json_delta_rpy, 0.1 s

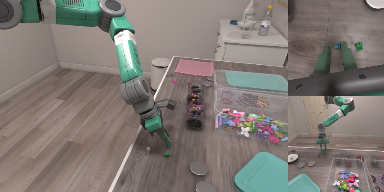R 551 12 43, 46 14 -88, 29 -96 0, 22. Camera 632 -552 559, -24 82 -52, 96 28 0

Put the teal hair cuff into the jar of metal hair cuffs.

{"arm": {"rotation": {"roll": 0.1, "pitch": 0.0, "yaw": -0.2}}}
